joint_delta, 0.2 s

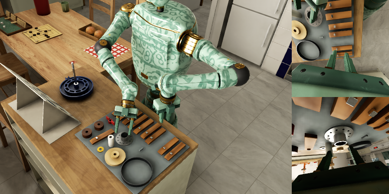R joints 82 -15 -111 69 45 -55 -84, 510 224 65, 62 45 -64, -60 80 -2, 56. L joints 119 76 -116 119 -118 103 -100, 382 370 180, 0 -1 -100, -95 32 0, 24. Torso joints 380. Base. Camera 1035 870 1033, -54 -52 -66, -71 70 4

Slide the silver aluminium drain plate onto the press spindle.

R499500500498498504499501 B500500500
